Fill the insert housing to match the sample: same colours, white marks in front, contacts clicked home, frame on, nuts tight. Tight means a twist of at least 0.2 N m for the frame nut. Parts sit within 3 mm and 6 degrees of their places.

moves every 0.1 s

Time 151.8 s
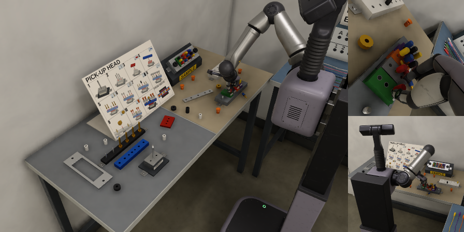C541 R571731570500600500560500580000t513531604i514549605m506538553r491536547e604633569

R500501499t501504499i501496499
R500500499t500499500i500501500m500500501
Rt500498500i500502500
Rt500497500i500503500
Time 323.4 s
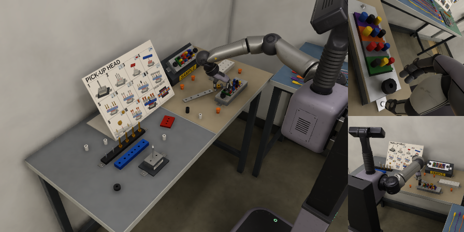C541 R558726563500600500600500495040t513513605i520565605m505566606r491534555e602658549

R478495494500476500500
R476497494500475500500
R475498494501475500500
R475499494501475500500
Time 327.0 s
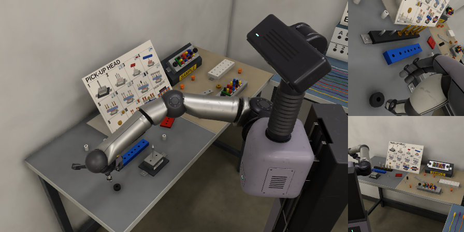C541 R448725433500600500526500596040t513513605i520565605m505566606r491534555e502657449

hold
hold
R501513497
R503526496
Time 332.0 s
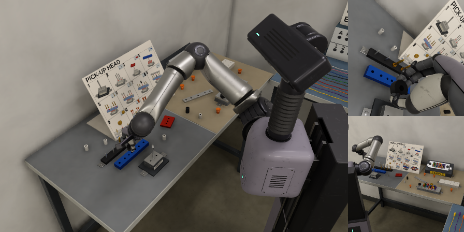C541 R463705447500600500448500586018t513523604i520554605m504553605r491536547e521633483

B496475468
B495466458
R502499502500499501500 B493458448
Ri498488496 B491452440
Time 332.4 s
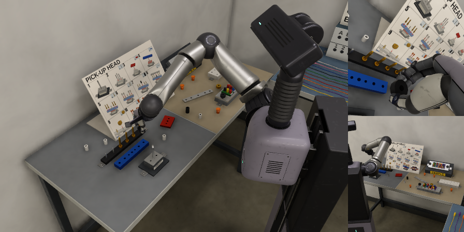C541 R472705476500600500459500591018t513523604i520554605m504553605r491536547e534633503

B490447433
R502499500500500500500 B489443427
R501499500 B487439422
B487437420
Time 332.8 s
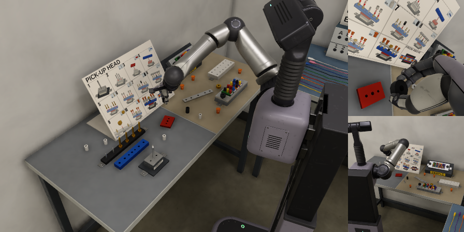C541 R496705522500600500479500598018t513523604i520554605m504553605r491536547e562633535

B487436419
B487437419
B487439421
B488441425
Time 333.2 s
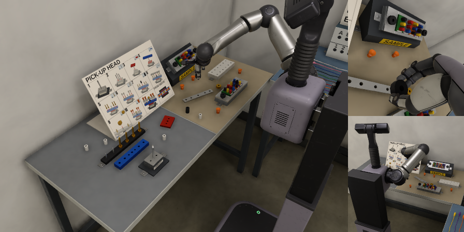C541 R534705566500600500503500600018t513523604i520554605m504553605r491536547e601633564

B489445431
B491451437
B492457445
B494464454
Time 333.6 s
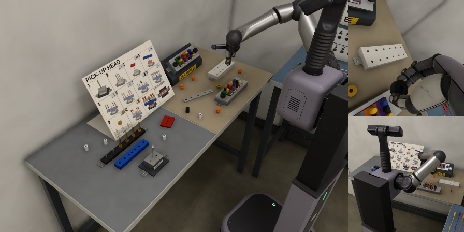C541 R568705592500600500520500598018t513523604i520554605m504553605r491536547e636633579

B495471464
B497480474
B498489486
hold
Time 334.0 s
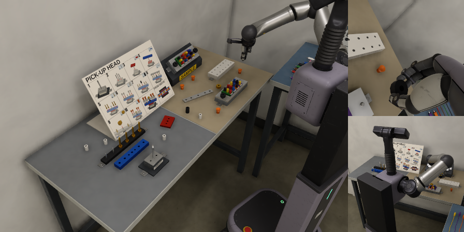C541 R589705604500600500529500596018t513523604i520554605m504553605r491536547e652633583

Rm500491497
hold
hold
hold
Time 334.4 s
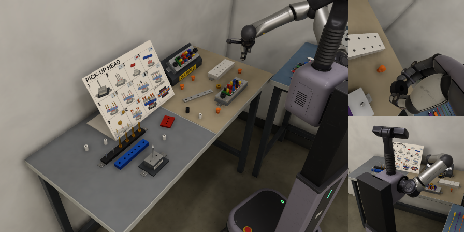C541 R588705603500600500529500596018t513523604i520554605m504554606r491536547e652633583

R501511499
R500524499
R500539499
R501547500500501500500
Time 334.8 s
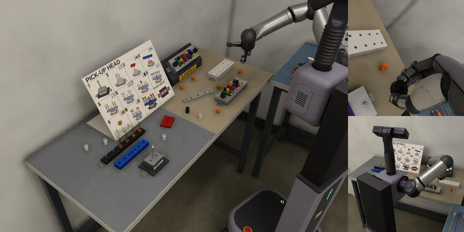C541 R589711603500600500529500596018t513523604i520554605m504554606r491536547e651636584

R501545500
R501537500
R501523499
hold
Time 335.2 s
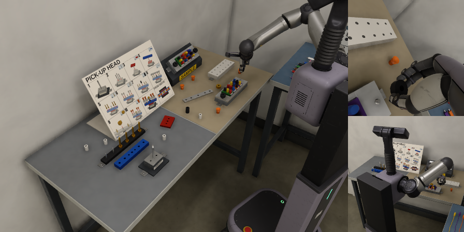C541 R589723604500600500530500595018t513523604i520554605m504554606r491536547e647641586

hold
hold
hold
R499505493501499500500
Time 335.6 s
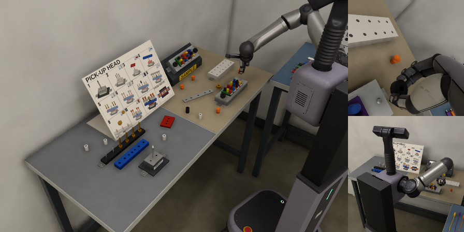C541 R589725604500600500530500595018t513523604i520554605m504554606r491536547e647642586

R499511487
R499517487
R499519491500499500500
R499514496
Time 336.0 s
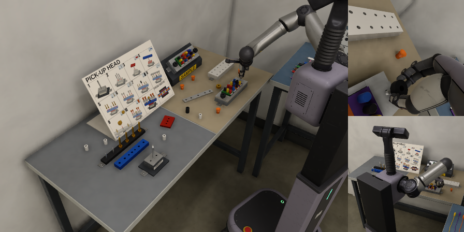C541 R589729601500600501529499596018t513523604i520554605m504554606r491536547e644643586

hold
hold
hold
hold
R500502499
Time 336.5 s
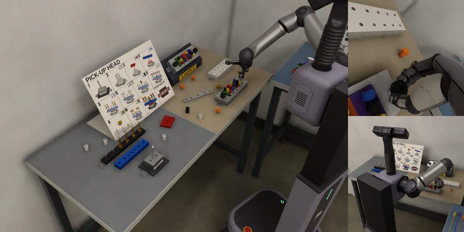C541 R589731600500600500529500596018t513523604i520554605m504554606r491536547e644644587

R500504499
R500506499
R500506499
hold
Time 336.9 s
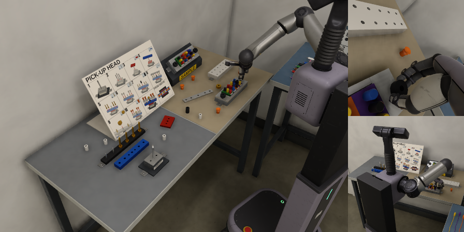C541 R589733600500600500528500596018t513523604i520554605m504554606r491536547e643645587

R500502499
hold
hold
R501500500500506500500
R501499501500514500500
